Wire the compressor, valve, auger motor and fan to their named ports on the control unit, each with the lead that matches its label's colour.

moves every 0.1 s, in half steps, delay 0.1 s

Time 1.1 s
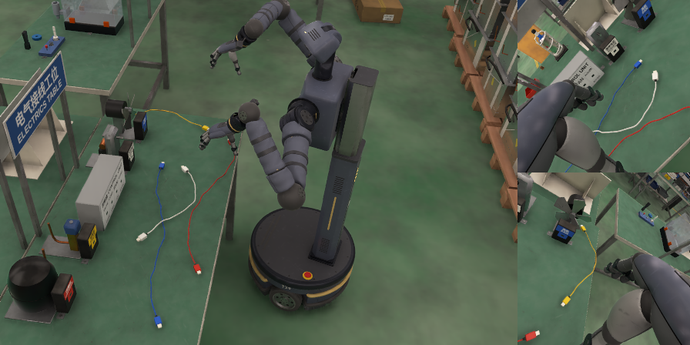C541 R484781728500600500407500535096t515488623i521606624m504606625r487607622l472604602e537743794 L485802624500600500593500464096t515512623i521394624m504394625r487393622l472396602e547807572

hold
Lm500502500
Li498500500m500519499r500511501l500502501
Li496500500m500544485r500542494l502524507
Li495500500m502554462r502563467l506554496
Lm502539457r503549448l507560468
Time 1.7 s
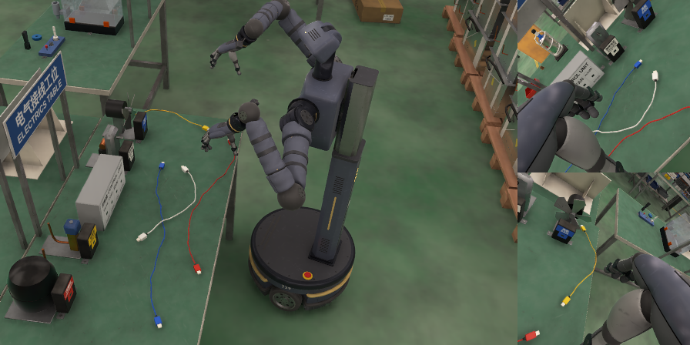C541 R484781728500600500407500536096t515488623i521606624m504606625r487607622l472604602e537743794 L485802624500600500593500464080t515512623i517394624m504440608r488439612l474425609e547807572

Li498500500m502516470l505537455
Ll501510466
Lm500501494
Lm500500496r500500498l500498495
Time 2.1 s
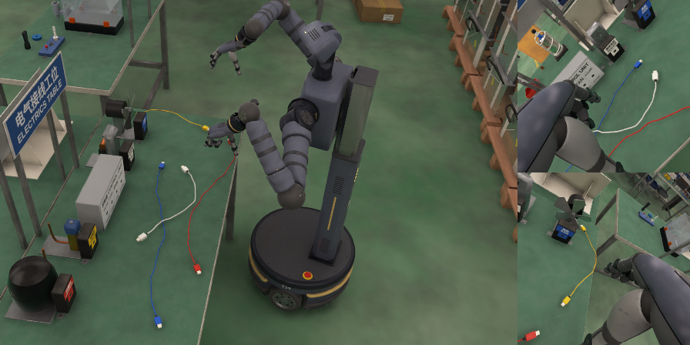C541 R484781728500600500407500536096t515488623i521606624m504606625r487607622l472604602e537743794 L485802624500600500593500464072t515512623i515395624m506456578r490460571l478462564e547807572

Rm500498500 Lm500500497r500499496l501499497
Ri498500500m500481499r500489501l500498501
Ri496500500m500456485r500458494l502476507 Lr500500498l500500499
Ri495500500m502446462r502437467l506446496 Lr500500499
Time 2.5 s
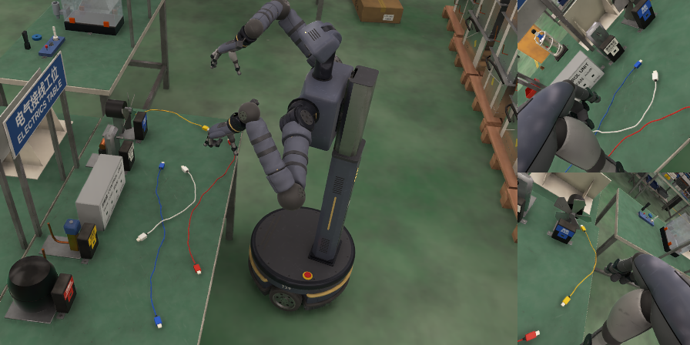C541 R484781728500600500407500536096t515488623i520606624m504593625r487598623l472602604e537743794 L485802624500600500593500464072t515512623i515394624m506456574r490460567l479461560e547807572

Rm502461457r503451448l507440468
Ri498500500m502484470l505463455
Rl501490466
Rm500499494
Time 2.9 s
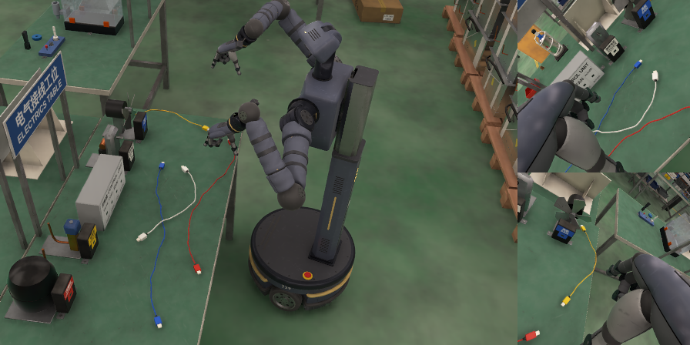C541 R484781728500600500407500536072t515488623i516605624m506544579r490540572l479537569e537743794 L485802624500600500593500464072t515512623i515394624m506456574r490460566l479461560e547807572

Rm500500496r500500498l500502495
R500496500m500500497r500501496l501501497 L500496500
R500488500r500501496e500488500 L500488500e500488500
R500478500r500500498l500500499e500476500 L500476500e502476500
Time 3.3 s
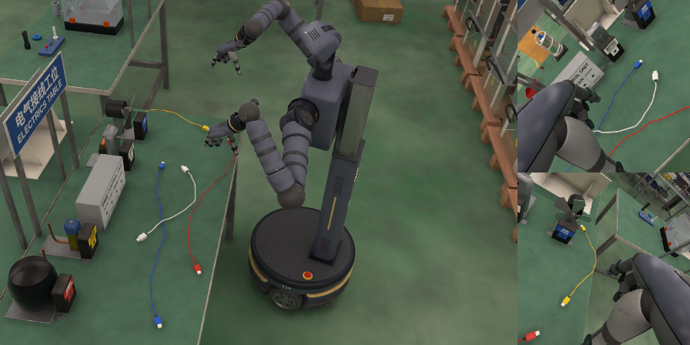C541 R484780728500600500407500536072t515488623i515606624m506544575r490540568l479539560e537743794 L485801624500600500593500464072t515512623i515394624m506456574r490460566l479461560e547807572

R502466500r500500499e500466500 L502466500e502466500
R502458500e500460500 L502458500e498460500
R500448500e502456498 L500448502e492454500
R500452502e502458500 L500454502e494456500
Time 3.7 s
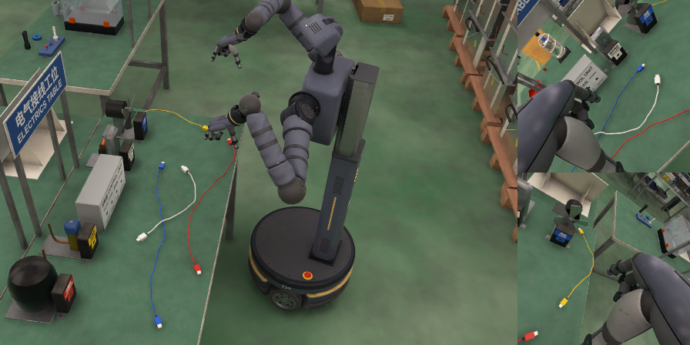C541 R484772728500600500407500536072t515488623i515606624m506544574r490540566l479539560e537736794 L485792624500600500593500464072t515512623i515394624m506456574r490460566l479461560e547800572

R500460502e500460500 L500460500e498460500
R500462500e500460500 L500460500e502462500
R500460500e500460500 L500460500e500460500
R502462500e500462500 L500462500e502462500
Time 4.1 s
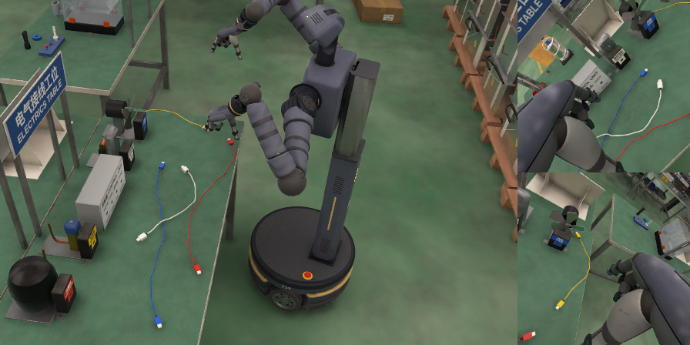C541 R484762728500600500407500536072t515488623i515606624m506544574r490540566l479539560e537726794 L485783624500600500593500464072t515512623i515394624m506456574r490460566l479461560e546791572

R502462500e500462500 L500460500e500462500
R500462500e500462500 L500462500e500462500
R500462502e500462500 L500464500e502464500
R500462500e500462500 L500462500e502462500
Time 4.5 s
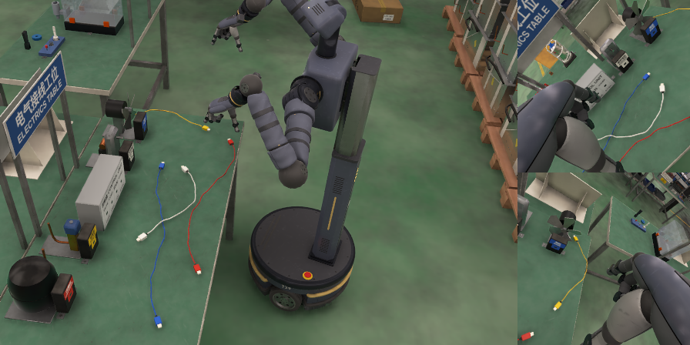C541 R484754728500600500407500536072t515488623i515606624m506544574r490540566l479539560e538718794 L485774624500600500593500464072t515512623i515394624m506456574r490460566l479461560e546782572

R500460500e500462500 L502460500e500460500
R500464500e500462500 L502464502e500462500
R500466500e500462502 L500464502e502464500
R500460502e500460500 L500460500e500460500
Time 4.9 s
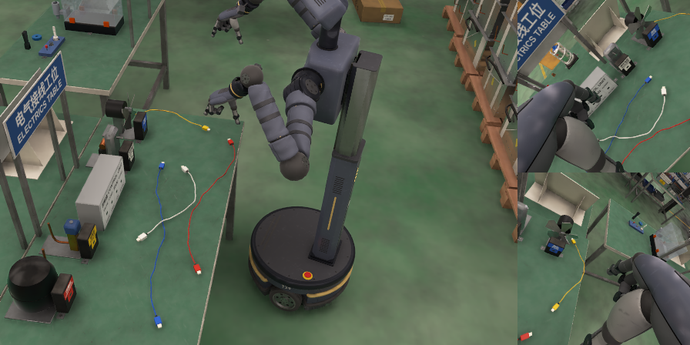C541 R484746728500600500407500535072t515488623i515606624m506544574r490540566l479539560e538709794 L485766624500600500593500464072t515512623i515394624m506456574r490460566l479461560e546774572

R500460502e500462500 L500460500e500460500
R502462500e500464500 L500462500e500462500
R502464500e498464500 L500464500e500464500
R500470500e498464502 L500470500e506466500
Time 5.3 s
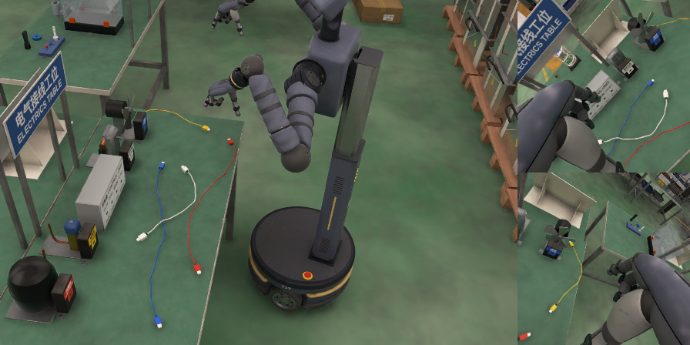C541 R484736728500600500407500536072t515488623i515606624m506544574r490540566l479539560e537699794 L485757624500600500593500464072t515512623i515394624m506456574r490460566l479461560e546763572

R500480500e498470502 L500480500e510474500
hold
hold
L500498500
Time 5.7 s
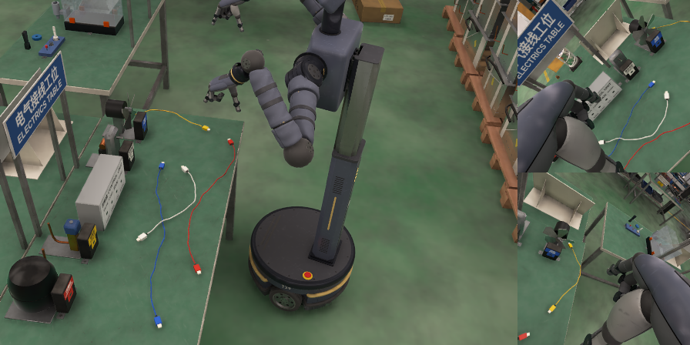C541 R484734728500600500407500535072t515488623i515606624m506544574r490540566l479539560e537695794 L485754624500600500593500464072t515512623i515394624m506456574r490460566l479461560e547760572

hold
hold
hold
B500500503
B500500510
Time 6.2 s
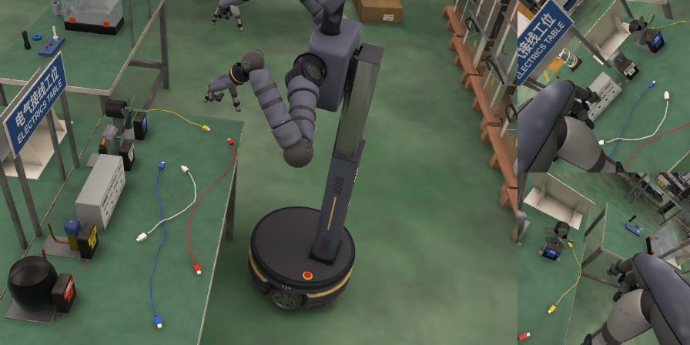C541 R484734728500600500407500535072t515488623i515606624m506544574r490540566l479539560e537695794 L485754624500600500593500464072t515512623i515394624m506456574r490460566l479461560e547760572

B500500519
B500500527
R500498496 L502500498 B500500535
B500500542
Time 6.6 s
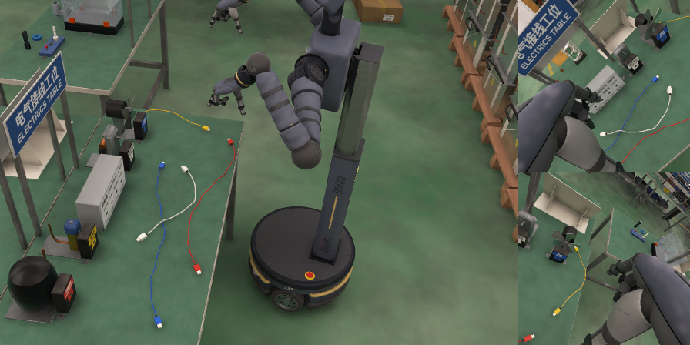C541 R482734719500600500404500528072t515488623i515606624m506544574r490540566l479539560e530695789 L491754616500600500596500472072t515512623i515394624m506456574r490460566l479461560e557760569

L502500498 B500500548
B500500554
B500500560
L502498500 B500500565
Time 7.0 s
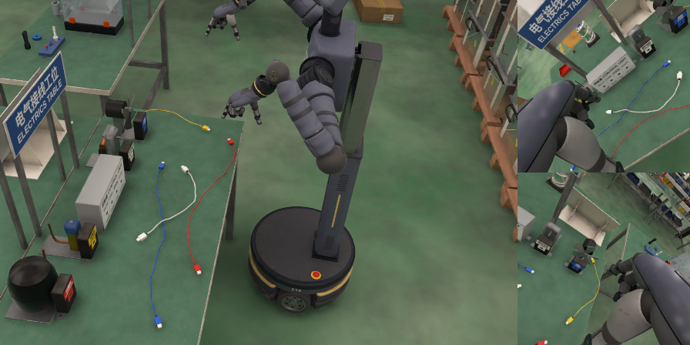C541 R480734704500600500401500514072t515488623i515606624m506544574r490540566l479539560e520695782 L504754603500600500599500485072t515512623i515394624m506456574r490460566l479461560e573760566

B500500570
R502500498 B500500574
B500500577
L502500500 B500500579
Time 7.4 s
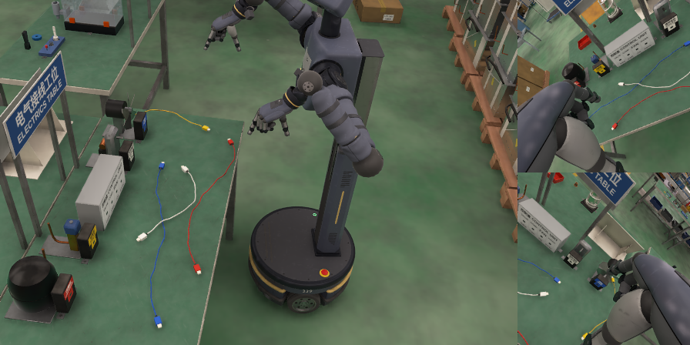C541 R482734680500600500400500493072t515488623i515606624m506544574r490540566l479539560e504695765 L527754586500600500600500507072t515512623i515394624m506456574r490460566l479461560e601760566

B500500581
B500500582
B500500582
B500500582
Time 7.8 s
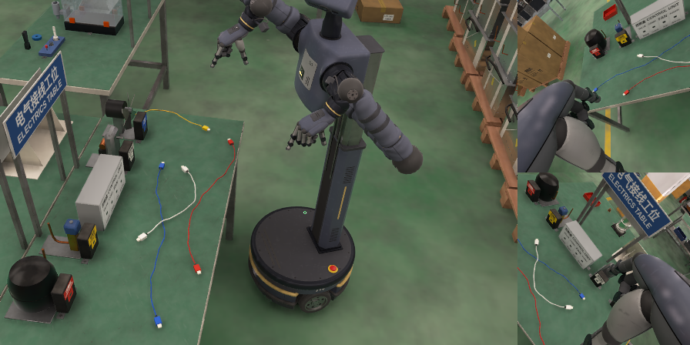C541 R490734654500600500405500468072t515488623i515606624m506544574r490540566l479539560e491695742 L557754574500600500595500532072t515512623i515394624m506456574r490460566l479461560e633760572

B500500581
B500500578
B500500575
B500500571
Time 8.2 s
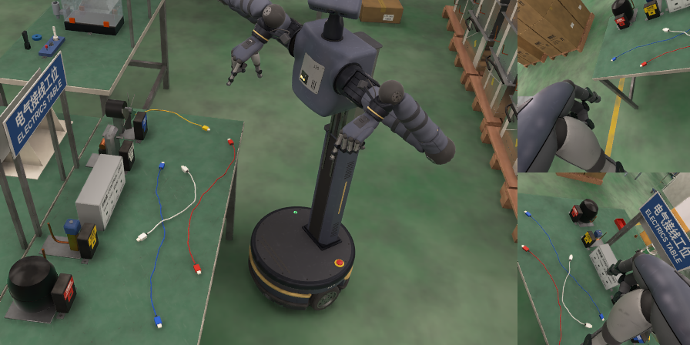C541 R504734631500600500416500446072t515488623i515606624m506544574r490540566l479539560e483695716 L588754569500600500584500554072t515512623i515394624m506456574r490460566l479461560e663760587

B500500567
B500500562
B500500557
B500500550
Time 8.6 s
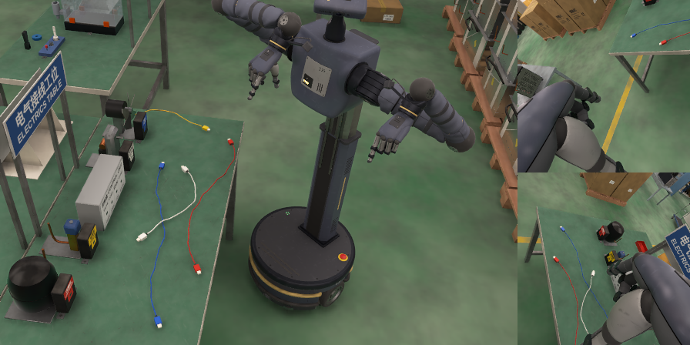C541 R520734615500600500428500431072t515488623i515606624m506544574r490540566l479539560e482695693 L614754572500600500572500569072t515512623i515394624m506456574r490460566l479461560e685760604

B500500543
L498498500 B500500536
R496500502 B500500529
L496500500 B500500521
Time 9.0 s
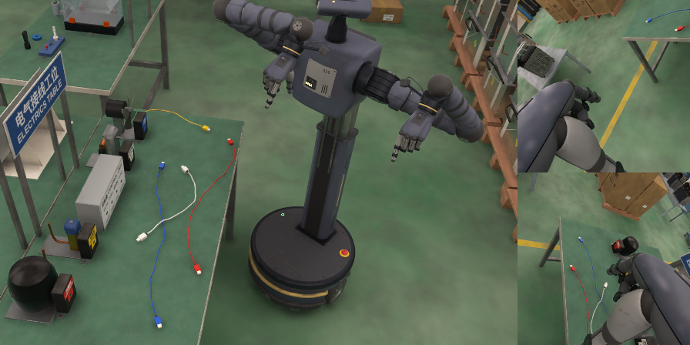C541 R531734607500600500437500422072t515488623i515606624m506544574r490540566l479539560e484695679 L630754575500600500563500578072t515512623i515394624m506456574r490460566l479461560e697760618

B500500514
hold
B504500501
B513500499
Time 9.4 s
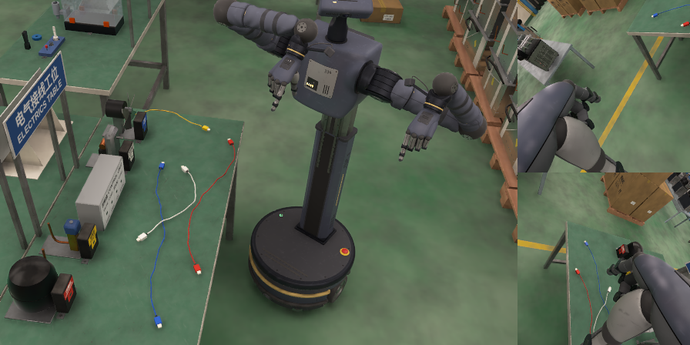C541 R534734605500600500440500420072t515488623i515606624m506544574r490540566l479539560e485695674 L634754577500600500560500580072t515512623i515394624m506456574r490460566l479461560e701760623

R496500498 B523500499
B532500499
L492502490 B540500499
B548500499
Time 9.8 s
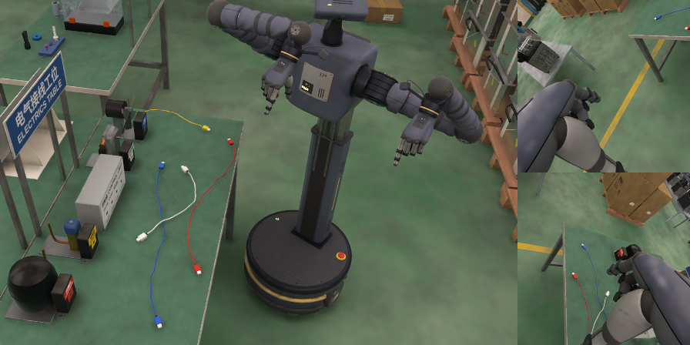C541 R526733594500600500440500420072t515488623i515606624m506544574r490540566l479539560e477695663 L626754566500600500560500580072t515512623i515394624m506456574r490460566l479461560e692760611

B555500500
B560500500
B564500499
B567500499
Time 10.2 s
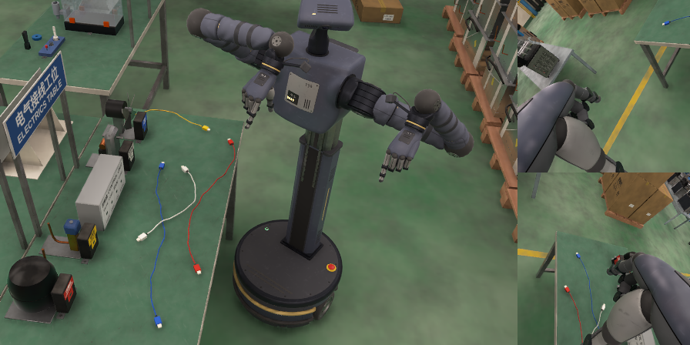C541 R510733574500600500440500420072t515488623i515606624m506544574r490540566l479539560e461695643 L610754545500600500560500580072t515512623i515394624m506456574r490460566l479461560e677760590

B568500499
B567500499
B565500499
B562500500
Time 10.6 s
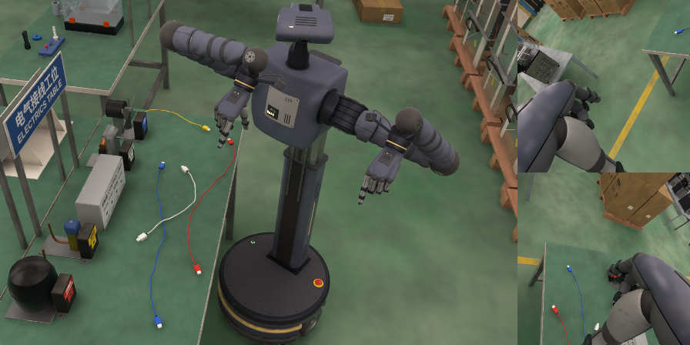C541 R492734549500600500440500420072t515488623i515606624m506544574r490540566l479539560e443695619 L591754521500600500560500580072t515512623i515394624m506456574r490460566l479461560e658760566

B558500500
B552500500
B545500499
B537500499
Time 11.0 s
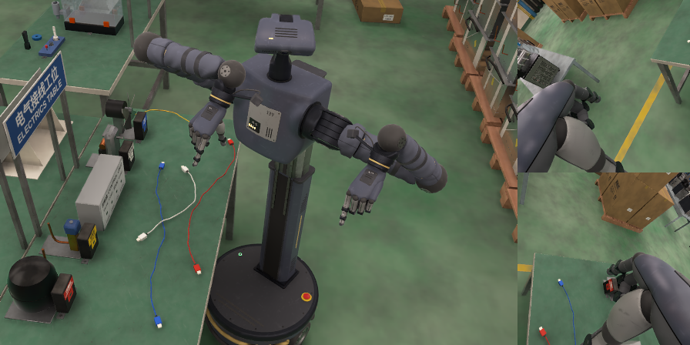C541 R477734531500600500440500420072t515488623i515606624m506544574r490540566l479539560e429695601 L577754502500600500560500580072t515512623i515394624m506456574r490460566l479461560e644760548

B528500500
B518500500
B509500500
B502500497
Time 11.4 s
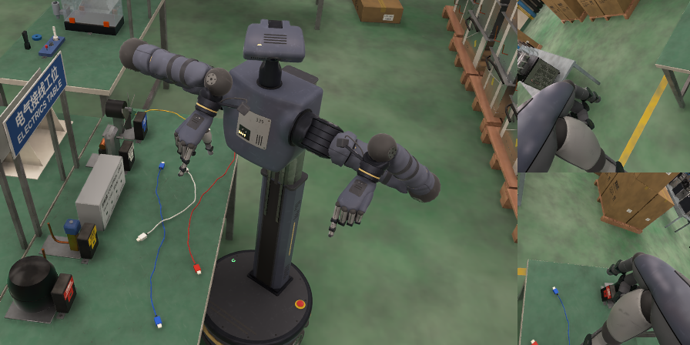C541 R472734524500600500440501420072t515488623i515606624m506544574r490540566l479539560e424695594 L571754495500600500561500580072t515512623i515394624m506456574r490460566l479461560e639760541

B499500489
B499500478
R496500502 B500500467
L492500498 B500500457
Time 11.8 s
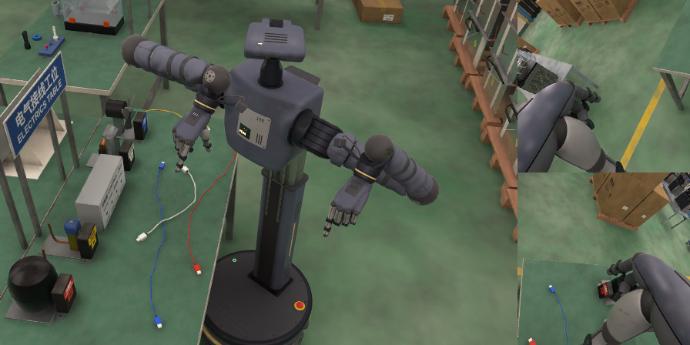C541 R469733528500600500436500423072t515488623i515606624m506544574r490540566l479539560e423695597 L567754494500600500564500577072t515512623i515394624m506456574r490460566l479461560e637760537

B500500449
B500500442
B500500435
B500500429
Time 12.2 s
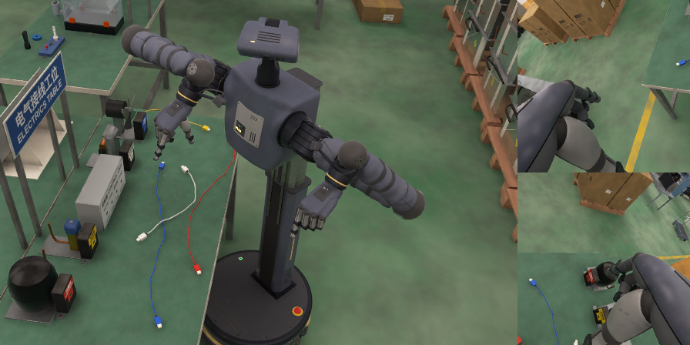C541 R454734538500600500424500435072t515488623i515606624m506544574r490540566l479539560e421695614 L545754490500600500576500565072t515512623i515394624m506456574r490460566l479461560e623760522

R498500502 L498500500 B500500425
B500500423
B500500421
B500500421
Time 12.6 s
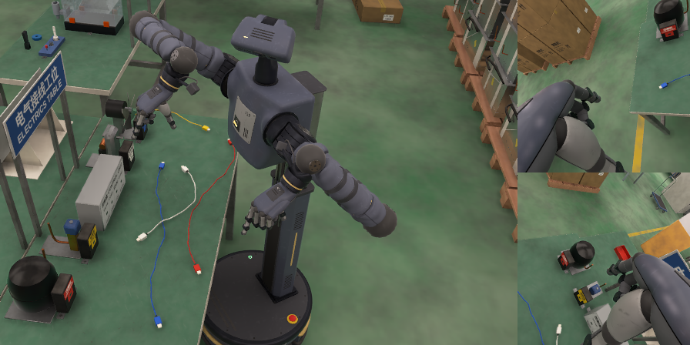C541 R437734558500600500411500454072t515488623i515606624m506544574r490540566l479539560e423695639 L515754489500600500589500546072t515512623i515394624m506456574r490460566l479461560e599760504

B500500423
B500500426
B500500429
B500500435
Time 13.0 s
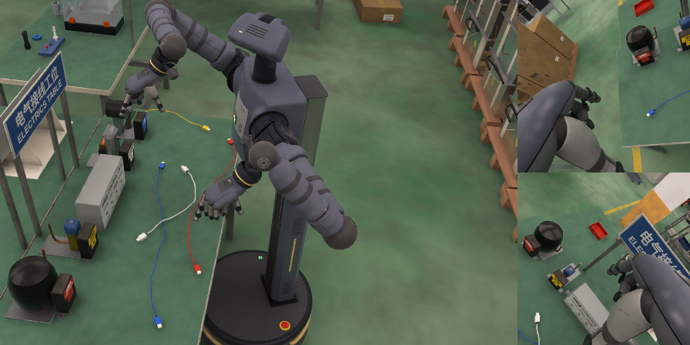C541 R426734581500600500403500475072t515488623i515606624m506544574r490540566l479539560e430695663 L486754496500600500597500525072t515512623i515394624m506456574r490460566l479461560e570760490

B500500442
B500500450
B500500459
L504500500 B500500468
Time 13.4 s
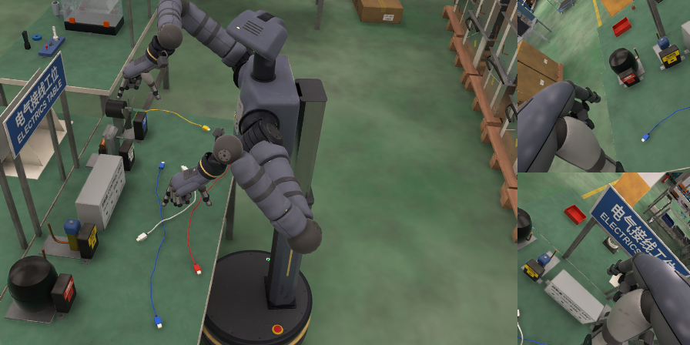C541 R421734599500600500400500492072t515488623i515606624m506544574r490540566l479539560e440695680 L465754506500600500600500508072t515512623i515394624m506456574r490460566l479461560e546760485

R502500498 L504500498 B500500478
B500500488
R500500496 L502500498
hold
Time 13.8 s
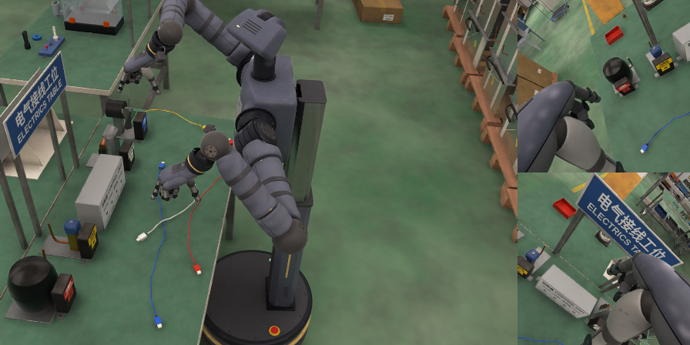C541 R420734606500600500400500498072t515488623i515606624m506544574r490540566l479539560e445695687 L459754510500600500600500502072t515512623i515394624m506456574r490460566l479461560e536760484

hold
hold
hold
R500520508502500500500t500504501i500496501 L490518502498502502500t500496501i500504501
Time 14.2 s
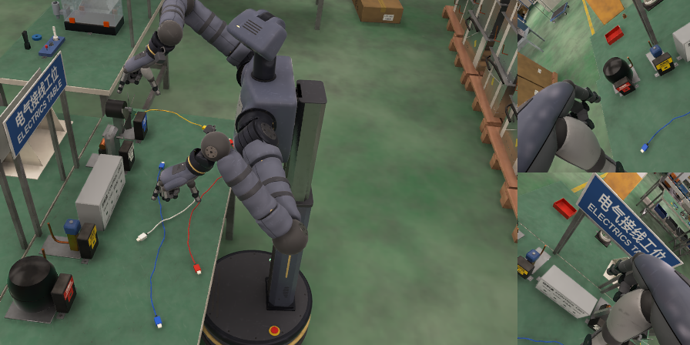C541 R420734605500600500400500498072t515488623i515606624m506544574r490540566l479539560e445695686 L460754509500600500600500502072t515512623i515394624m506456574r490460566l479461560e537760485

R500544514504500500500t500512501i500489501 L478538502494506502500t500488502i500511502e506518504
R500568520508502500500i500488501 L466560502490508502500t500489501i500512501e502528506
R500584524510502500500t500513500i500487500 L454576504488510504500t500488500i500513500e500532510
R500594528510502500500t500512500i500487500 L450584504486510506500t500490500i500511500e508526510
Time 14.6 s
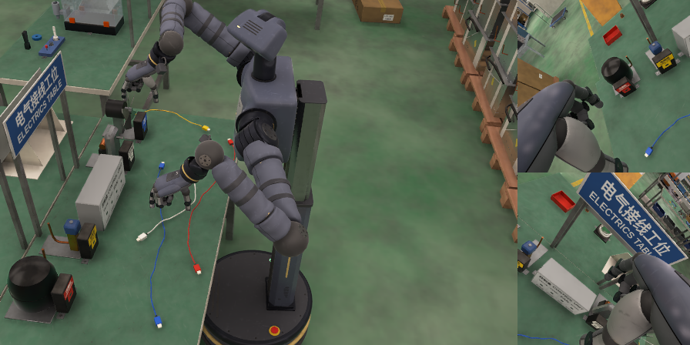C541 R420747609500600505400500499052t515501624i515591625m506544574r490540566l479539560e442700688 L453766509498600494600502496051t515499625i515409625m506456574r490460566l479461560e537765486

R500598530512502498500t500513500i500487500 L450588504486512506500t500489500i500512500e506522510
R502596530512502498500t500513500i500487500 L452588506486512506500t500488500i500512500e502522508
R502596528512502500500t500511500i500495500 L450588506486512508500t500490500i500510500
R500598528512502500500t500503500i500495500 L450590508486512508500t500491500i500505500
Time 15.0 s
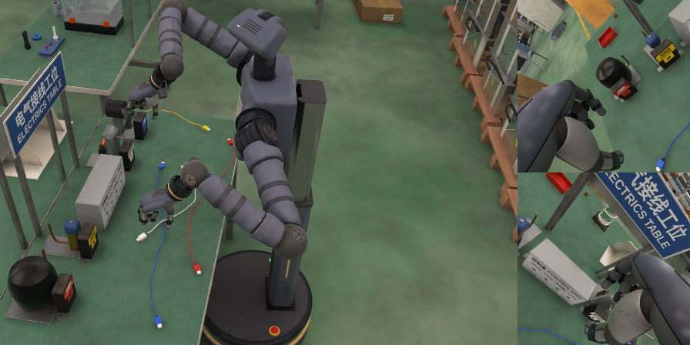C541 R421766615501599513400501500030t515515624i515577625m506544574r490540566l479539560e439705689 L443783510494599485599504488032t515487625i515422625m506456574r490460566l479461560e538768487

R500598528512500500500t500502500 L452590512484512506500t500499500i500504500e486498494
R500598528512500500500t500499500i500499500 L456590520484514506500t500488498i501515497m500500498r500500498l500500498e476502494
R500596530510502500500t500507499i500493499m500500499r500500499l500500499 L458586530482514508500t500499500i500502500m501500500r499500500l501500500
R502592530510502498500t500502500i500499500m501500500r499500500l501500500e486540488 L462582538482514508500t499500500i499496500m500500501r500500501
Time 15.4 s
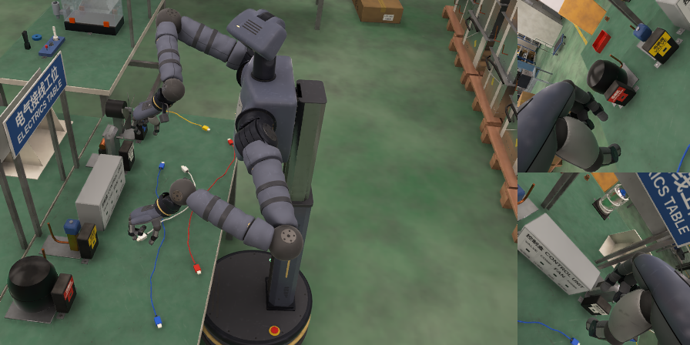C541 R421788622501598522400501501026t515518624i516574625m506544574r490540566l479539560e435715688 L432803513488596474597507478017t515477624i516434624m506456573r490460565l479461559e535768486

R502588528512502498500t500506499i500495499m500500499r500500499l500500499 L468578544484514508500t500503500m500500501r500500501l500500501
R500576526510502500500t500499500i500503500m500500501r500500501l500500501 L476566544486512508500t500501500
R500562524510502500500 L484552538488510506500e452502494
R502554524510502500500 L488544536488510504500e474550510
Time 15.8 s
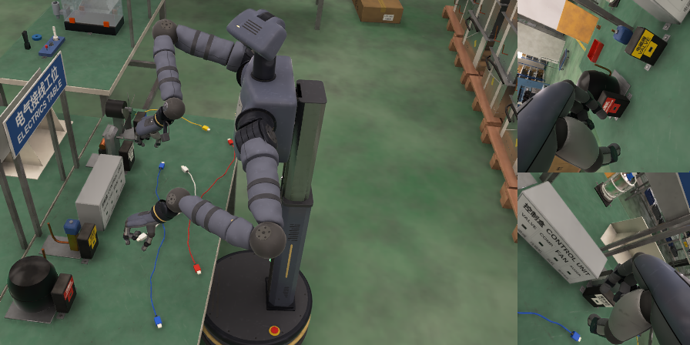C541 R421806628502596529400502503021t515522624i516572625m506544574r490540566l478539560e431724686 L426818522480591464594508467023t515480624i515426625m506456574r490460566l479461560e522762482

R502556528510502500500 L490548544488512506500
R502570540514502500500r500500499l500500499 L490558562484514506500
R502582550520502500500e492568504 L490562578482516506500
R500584558524502500500e494572504 L492560588482516508500
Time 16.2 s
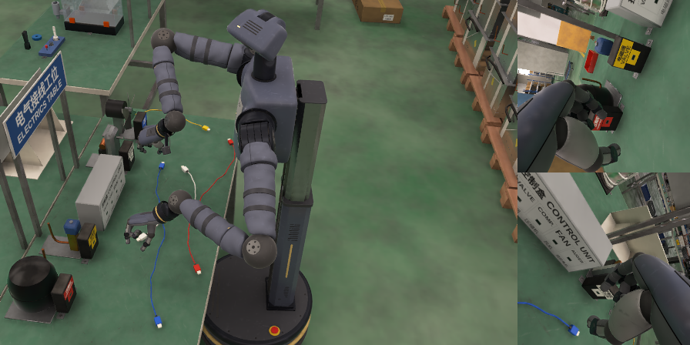C541 R421822637503591541400502505023t515521624i516574625m506544575r490540566l478539560e429737685 L423831535471585456590508456023t515480624i515426625m506456574r490460566l478461560e517786491

R500580564524504500500 L496558590482516508500
R502576568526504500500e502568512 L498556590482516506500
R504572568528504498500e508580520 L498556588480516506500
R502572570528504498500e512578518 L498554588480518508500
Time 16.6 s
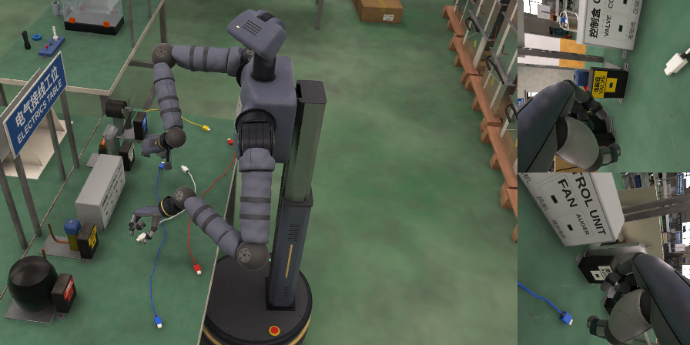C541 R422837651505583556400501507023t515521624i516574625m506544575r490540566l478539559e429748686 L422842552463578449584505446023t515480624i515426625m506456574r490460566l478461560e515801503

R500572572528504500500 L498554586482518508500
R502568570526504500500 L498554582484516506500
R502558560522502500500 L498546572486512506500
R502544542518502500500 L500534552488510506500
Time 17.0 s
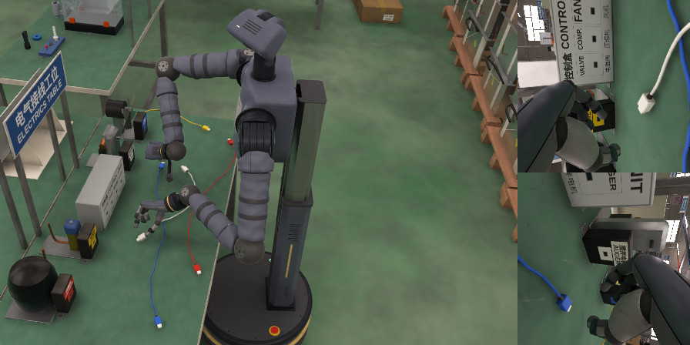C541 R422853668508568573401500511023t515521624i516574625m506544575r490540566l478539559e432764688 L421854572451567444576501435023t515480624i515426625m506456574r490460566l478461560e513815522

R502528526512502500500 L500522534492508504500
R502512512e506516506 L500510514
hold
hold
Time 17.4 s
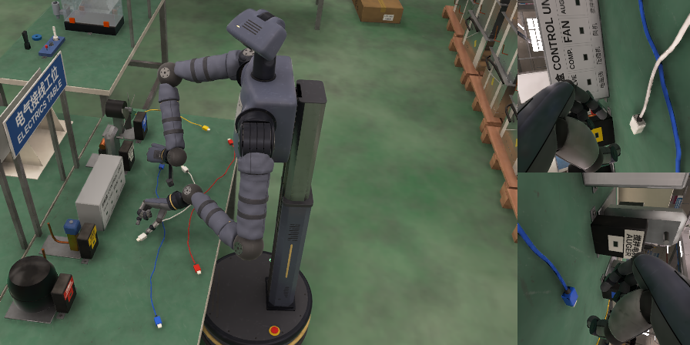C541 R423857672509564576401500512023t515521624i516574625m506544575r490540566l478539559e433768688 L420857577448564443574500433023t515480624i515426625m506456574r490460566l478461560e512817525

hold
R500514500t500503501i500497501 L500514500t500499500i500501500
R500528500500498500500 L500528500t501491499i501507499m500500499r500500499l500500499
R502536502t500501500i499500500e512532502 L502536500t500497500i500502500m499500500l501500500
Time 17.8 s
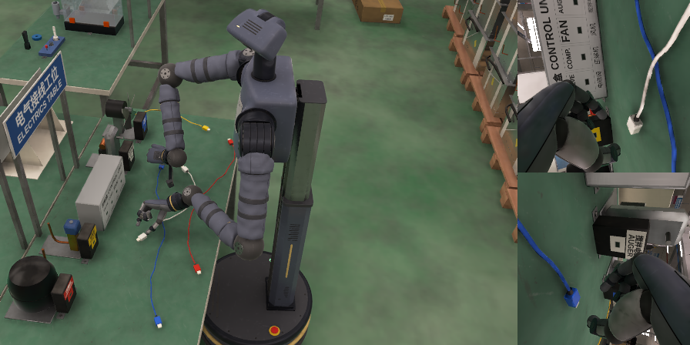C541 R423860672509564576401500511020t515523625i516572626m506544575r490540566l478539559e434770688 L420860577448564443574500433020t515477624i515428625m506456574r490460566l478461560e513817526

R502536500500498500500t500507499i500493499m500500499r500500499e516538508 L502538500t500493499i500506500m500500499l501500499
R502532502t500501500i500498500r500500501 L500534500t501485496i502515497m500500497r500500497l500500498
R500524502r500500501 L500524500t500498500i500502500m500500501r500500501l500501500
R500514500m500500501 L500512500t499507501i499494501r500500501l500500501
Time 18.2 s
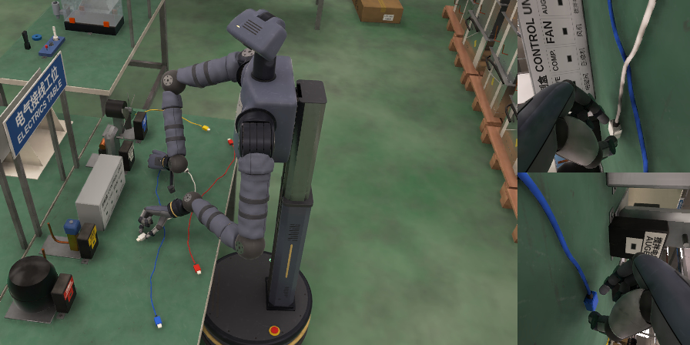C541 R423866672508564576401500510016t515526624i515569625m506544574r490540566l478539559e436776688 L421866577448564443574500433004t515467622i516438624m506457572r490460564l479461558e514818527

L502508500500498498500t500511502i498491502
Rt500499500 Lt500506501i499496501
L500498500500500500500
Rt500506500i500495500 Lt500494500i500505500
R500502500t500513500i500488500 L498500500t500487500i501513500
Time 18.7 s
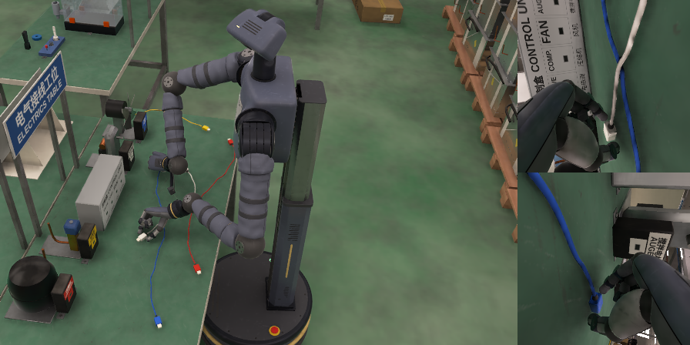C541 R423868672508564576401500510018t515524625i516570626m506543575r490540566l478539559e437777688 L421868577449564443574500433019t515477624i515430626m506457575r490460566l479461559e514819528

R498504498t500510500 L498502500t500488500i501513500
Rt500507498i500493498m500500499r500500499 L498502500500498500500t500497500i500505499
R500502500t502513495i502487495m500500497r500500497l501500498 Lt501491497i501510496m500500498r500500498l500500499
Rt503521492i504481492 Lt502483494i503517493m500500497r500500497l501500497
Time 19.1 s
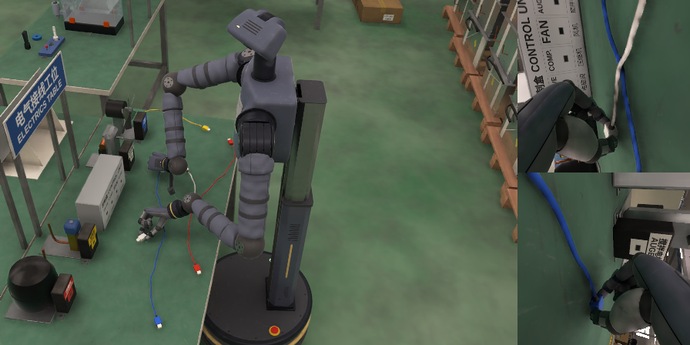C541 R423868672508564576401500510007t514531625i515562626m506544574r490540566l478539559e437778687 L420868577449564443575500434007t514470625i515438626m506456575r490460566l479461559e514819529

Rm500500497r500500497l501501497 Lt503480493i504519493m500500497r500500497
Ri503481493m500500497r500500497 Lt503479493i504519493m500500497r500500497l501499497
Rm500500497r500500497l501500498 Lm500500497r500500497
Rm500500497r500500497l500500498 Li501520492m500500497r500500497l500500498
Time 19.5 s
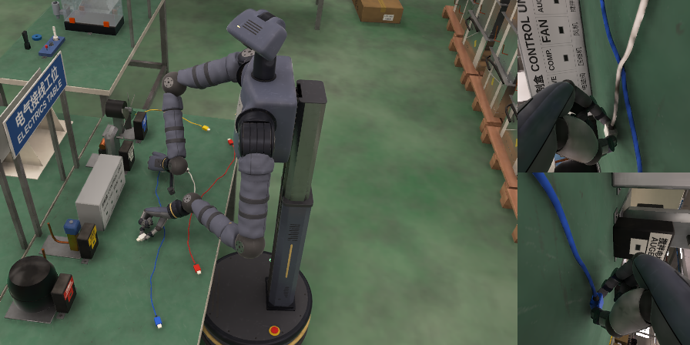C541 R423868672508564576401500510005t515533624i517561625m506544571r490540562l479540556e437778688 L420868577449564442575500434005t515468624i518439626m506456571r490460562l479461556e514819529

Lm500500497r500500497l500500498
R500498500t503520493m500500497r500501497l500500498
R502480500500496500500 L500490500500502500500m500500497r500499497l500499498
R502460502500490500500m500500497r500501498l500501498 L500476500500504500500
